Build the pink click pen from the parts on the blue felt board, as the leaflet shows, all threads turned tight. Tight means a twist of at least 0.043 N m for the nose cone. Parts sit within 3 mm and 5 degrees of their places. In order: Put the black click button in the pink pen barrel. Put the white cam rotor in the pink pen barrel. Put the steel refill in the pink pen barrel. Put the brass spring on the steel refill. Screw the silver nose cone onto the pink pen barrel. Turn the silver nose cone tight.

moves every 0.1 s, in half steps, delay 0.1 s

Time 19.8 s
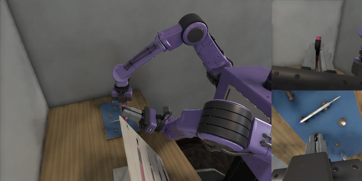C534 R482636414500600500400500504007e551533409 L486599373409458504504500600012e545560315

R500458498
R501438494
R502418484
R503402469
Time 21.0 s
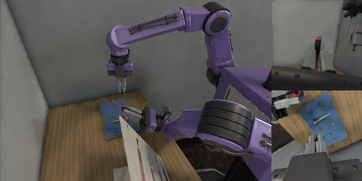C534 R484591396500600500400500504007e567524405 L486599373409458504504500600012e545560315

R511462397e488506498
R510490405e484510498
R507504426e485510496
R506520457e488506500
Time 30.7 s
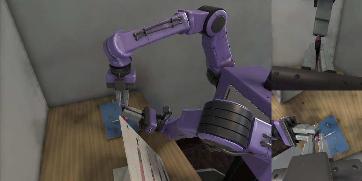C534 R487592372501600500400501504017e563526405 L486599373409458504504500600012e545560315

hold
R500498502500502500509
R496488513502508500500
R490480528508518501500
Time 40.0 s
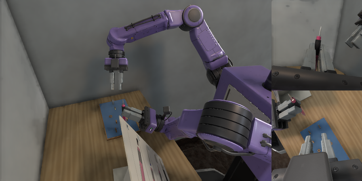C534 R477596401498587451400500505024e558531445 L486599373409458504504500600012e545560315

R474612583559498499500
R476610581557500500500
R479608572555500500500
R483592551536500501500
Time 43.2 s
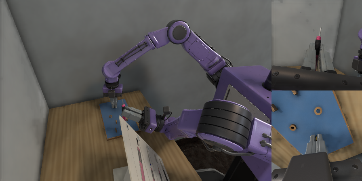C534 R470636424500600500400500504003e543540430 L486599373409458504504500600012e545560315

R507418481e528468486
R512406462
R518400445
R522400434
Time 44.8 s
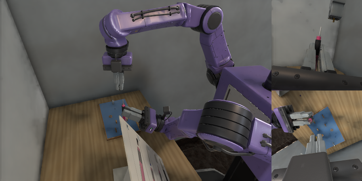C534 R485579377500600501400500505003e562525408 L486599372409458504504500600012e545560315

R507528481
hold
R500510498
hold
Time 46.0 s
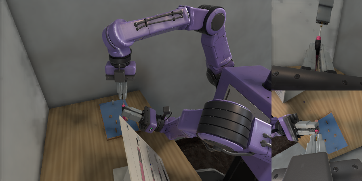C534 R487585373500600500400500504003e563525407 L486599373409458504504500600012e545560315

R500522500
R500520500e501500494
Re503500493
R500506500
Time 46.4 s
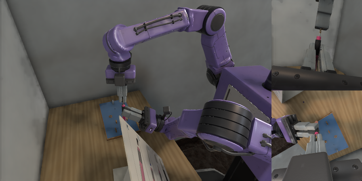C534 R487589373501600500400501504003e563525406 L486599373409458504504500600012e545560315

hold
hold
R500500500500500500513
hold
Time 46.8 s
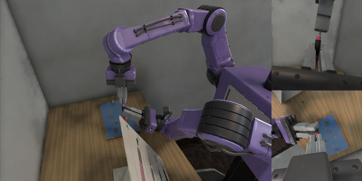C534 R487589373500600500400500504004e563525406 L486599373409458504504500600012e545560315

hold
hold
R500496502500500500515
R501478504500498500500
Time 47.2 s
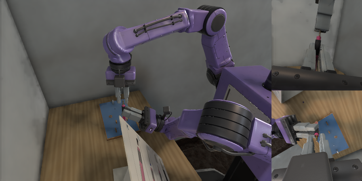C534 R487589373500600500400500504030e563525406 L486599373409458504504500600012e545560315

R496460515500494500500
R485464547498474500500
R472482583500452500500
R464510607500436500500
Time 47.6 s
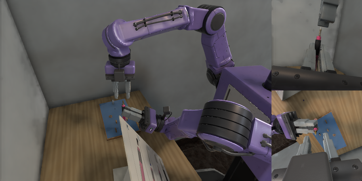C534 R485583378500600500400500495031e562525412 L486599372409458504504500600012e545560315

R460532611500430500500
R463554605500428500500
R468568598500428500500
R469580592500430500500
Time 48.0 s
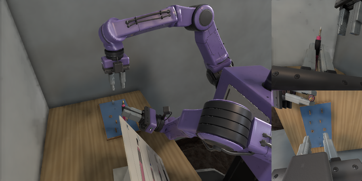C534 R478590397501600500412500453031e557527426 L486599373409458504504500600012e545560315

R469584590500430502500
R469586590500430502500
R471584589500430502500
R471584587500432502500
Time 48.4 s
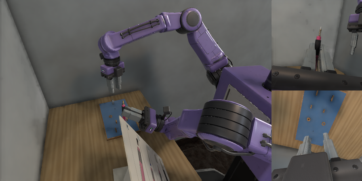C534 R473605414501600500440500420031e551534439 L486599373409458504504500600012e545560315

R470584585500432502500
R472584581500434502500
R476582570502440502500
R483572549500460502500
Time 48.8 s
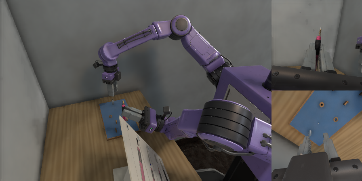C534 R468618428501600500474500403031e547542447 L486599373409458504504500600012e545560315

R490558528
R496534511
hold
hold
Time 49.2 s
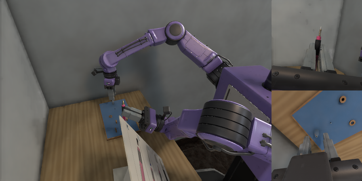C534 R466630435500600500491500400031e544548452 L486599373409458504504500600012e545560315

hold
R500500500
hold
R500510500500500500496
R498526500
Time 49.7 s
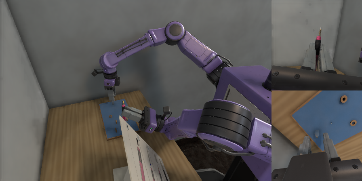C534 R466630435500600500491500400028e544548452 L486599373409458504504500600012e545560315

R496538501
R496542501
R498534500
R502526500
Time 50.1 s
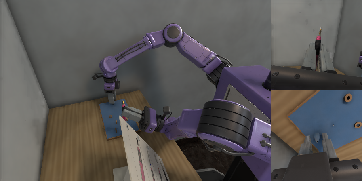C534 R465637435500600500491500400027e542551452 L486599373409458504504500600012e545560315

R502516500
hold
R500504500
hold
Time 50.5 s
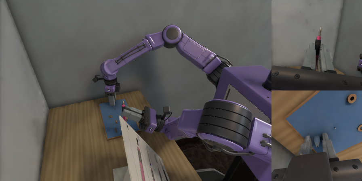C534 R466639435500600500491500400027e541552452 L486599373409458504504500600012e545560315

R500500498500500500472
hold
R500500500
hold
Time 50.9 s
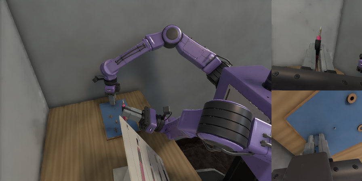C534 R466640435500600500491500400012e541552451 L486599373409458504504500600012e545560315

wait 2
R500488500
R500476500
R500462500
R501452496502498500500
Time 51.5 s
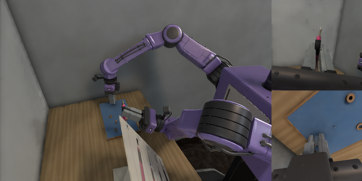C534 R466636435500600500491500400012e542551452 L486599373409458504504500600012e545560315

R506432483500492500500
R511414466500482500500
R520404442500472500500
R527404425500462498500
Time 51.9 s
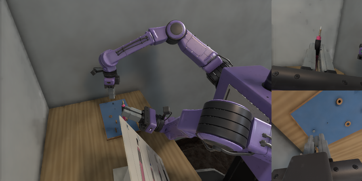C534 R467622430499600500501500400012e546545450 L486599373409458504504500600012e545560315

R530406417500456498500
R531406412500456498500
R531408412500454498500
R531408412500454498500
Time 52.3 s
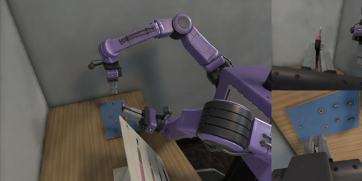C534 R472605414500600500528500404012e549538446 L486599373409458504504500600012e545560315

R531408412500454500500
R531410410500456500500
R531414408500454500500
R534422404500452498500
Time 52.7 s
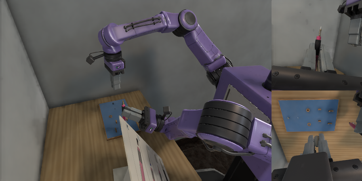C534 R477591400500600500551500414012e551535441 L486599373409458504504500600012e545560315

R537440395500452498500
R538462389500456498500
R533486400498462500500
R528502419498470500500
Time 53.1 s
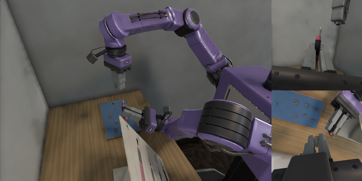C534 R484580379500600500575500434012e551532430 L486599373409458504504500600012e545560315

R517518451498482500500
R508528474
R503524491
hold
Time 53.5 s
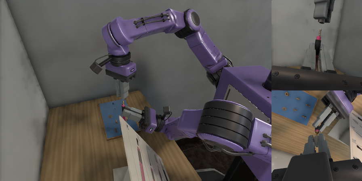C534 R487584372500600500580500441012e550533427 L486599373409458504504500600012e545560315

R500502502500500500500
hold
hold
R500508500
R500516498
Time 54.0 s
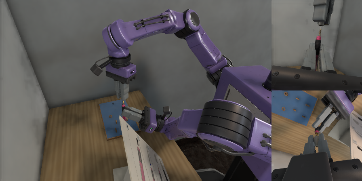C534 R487584373500600500580499441012e550533428 L486599373409458504504500600012e545560315

R500524498
R500526500
R500524502
R500518500
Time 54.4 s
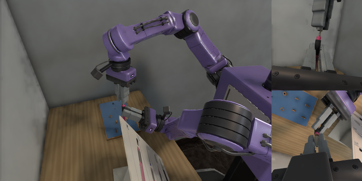C534 R487588372500600500580499441012e549533428 L486599373409458504504500600012e545560315

R500514500
R500510500
hold
R500502500
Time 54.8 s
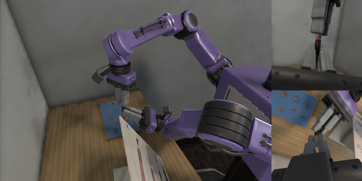C534 R487591372500600500580499441012e549534429 L486599373409458504504500600012e545560315

hold
hold
R500502500500546500500
R500502500500592500500
R500500500502626500500
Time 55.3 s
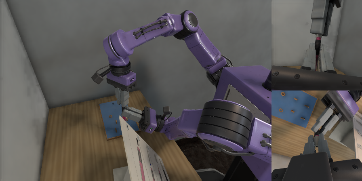C534 R486591372501600499570499429012e550532427 L486599373409458504504500600012e545560315

R502500500502632500500
R500500500502634500500
R500502500502632500500
R500502502502632500500
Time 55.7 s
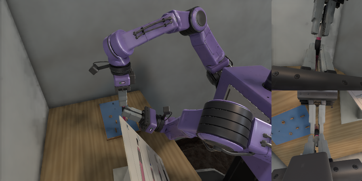C534 R487591372501600499495499400012e555528419 L486599373409458504504500600012e545560315

R500500502502634500500e532484447
R502500502502634500500
R502500500502634500500
R502502500502632500500
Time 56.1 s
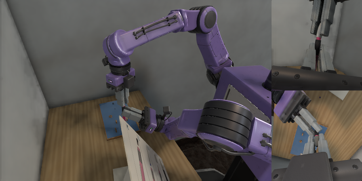C534 R487591373501600499422500437012e561526410 L486599373409458504504500600012e545560315

R502502500502632500500
R500502500502634500500e514500470
R502500500502634500500e506500485
R502500500500634500500e500500500
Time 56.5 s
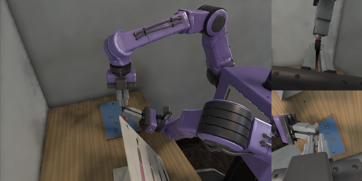C534 R487592373500600500400500505012e564525405 L486599373409458504504500600012e545560315

R500502500500632500500e498500502
R500502500500632498500e496502503
R500500500500634498500e498502500
R502502500500634500500e500500500
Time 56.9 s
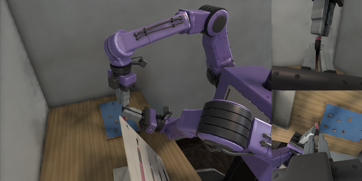C534 R487592373500600500445500584012e564526405 L486599373409458504504500600012e545560315

R502502500502634500500e500500500
R502502500500634500500e498500502
R500502498500634500500e496500503
R500500498500634500500e498500498
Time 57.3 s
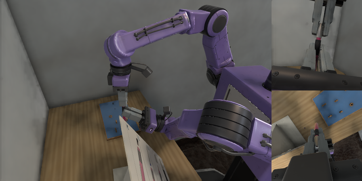C534 R487592373500600500515500599012e564525405 L486599373409458504504500600012e545560315

R500500498500634498500e499502496
R500502500500634500500e500502498
R500502500500634500500e500502500
R500502500500634500500e503500491
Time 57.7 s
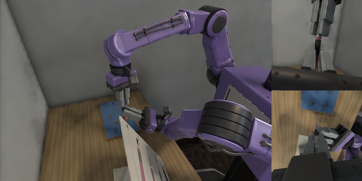C534 R487592372501600500584500554012e564526404 L486599373409458504504500600012e545560315

R500502500500634500500
R500502500500632500500
R500502500502626500500
R500500500502586500500
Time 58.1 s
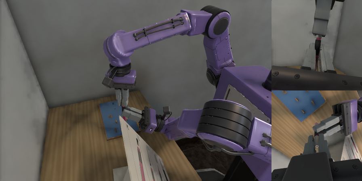C534 R487592372501600499596499474012e565526401 L486599373409458504504500600012e545560315

R500500500502542500500
R500500500500512500500
hold
hold
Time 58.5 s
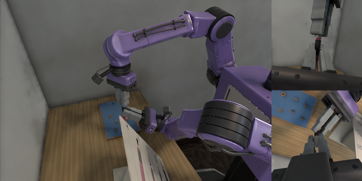C534 R487592372501600500580499439012e566527397 L486599373409458504504500600012e545560315

R500502500500500500510
R500502500500500500509
hold
hold
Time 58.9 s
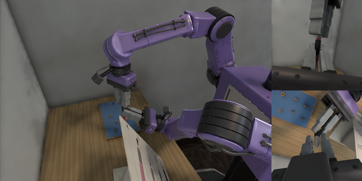C534 R487592372501600500579499439021e566527397 L486599373409458504504500600012e545560315

R500498500500492500500
R500498500500452500500
R500500500500408500500
R500500500500376500500
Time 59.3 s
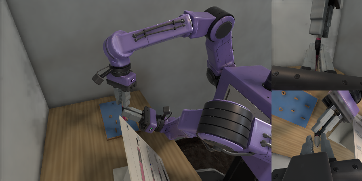C534 R487592372501600500588499453021e565526399 L486599373409458504504500600012e545560315

R500500500498366500500
R502500500498364500500
R502500502498366500500e480498554
R502500502500366500500
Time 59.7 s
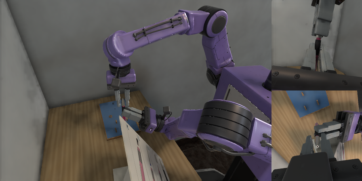C534 R487592372501600500597499524021e563526405 L486599373409458504504500600012e545560315

R500498500500364500500
R500500500500364500500
R500500500498364500500
R500500500498366500500e470516553
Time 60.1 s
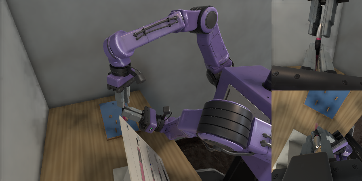C534 R487592373501600500546500589021e559526414 L486599373409458504504500600012e545560315

R500500500498366500500
R500498500500364500500
R500500500500364500500
R500500500500364500500e466530542
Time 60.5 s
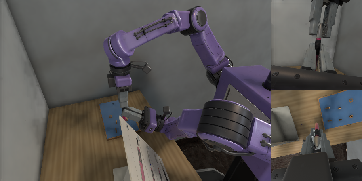C534 R487592373500600500464501593021e553530423 L486599373409458504504500600012e545560315

R500500500500366500500
R500500500498366500500
R500500500498366500500e469536533
R500500500500364500500
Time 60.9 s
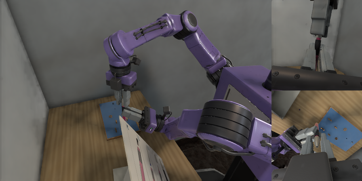C534 R487592373501600500403501524021e546537432 L486599373409458504504500600012e545560315

R500500500500364500500
R500500500500364500500e471542525
R502500500498364500500
R500500500498366500500
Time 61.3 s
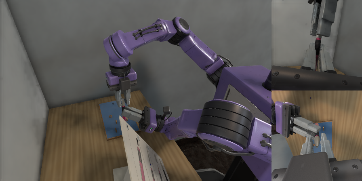C534 R487592373501600500413501451021e542542435 L486599373409458504504500600012e545560315

R500500500498366500500e474544516
R500500498500366500500
R500500500500364502500
R500500500500364502500e477546508
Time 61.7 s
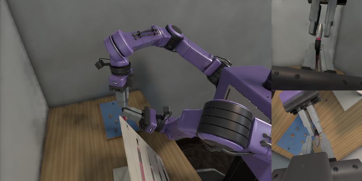C534 R487592373501600500479500402021e537550438 L486599373409458504504500600012e545560315

R502500500498364500500
R500502500500366500500
R500502500500374500500e480546499
R500500500500412500500
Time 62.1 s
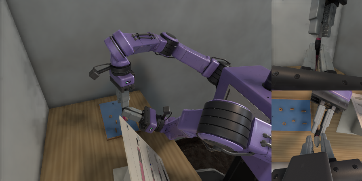C534 R487592373500600500568500427021e533560439 L486599373409458504504500600012e545560315

R500500500500456500479
hold
hold
hold
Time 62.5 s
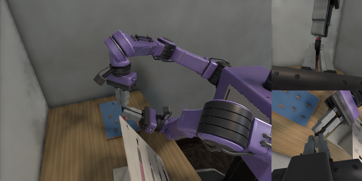C534 R487592373500600500586500449012e532562439 L486599373409458504504500600012e545560315

R500500500500510500500
R500500500500548500500
R502500500500592500500
R502500500500624500500e518458501
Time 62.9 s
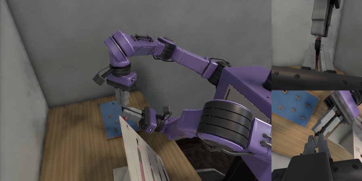C534 R487592373500600500576500435012e533559439 L486599373409458504504500600012e545560315

R502500500500634500500
R500500500500634500500
R500500500500634500500e521458493
R500500500500636500500
